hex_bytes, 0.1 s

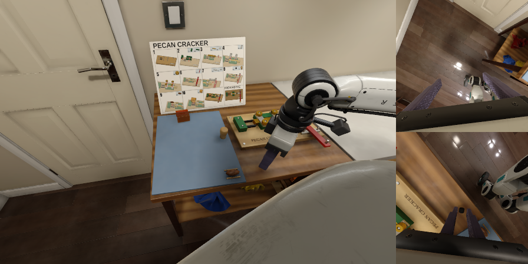R 218 406 262, -1 100 1, -60 0 -80, 28. L -440 254 -12, 0 100 0, 66 0 76, 128. Base. Head -29 46. Camera 445, 0 72 70, 100 0 0

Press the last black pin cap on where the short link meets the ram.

80A800854800800800C7F800800800800800800000800800800800800
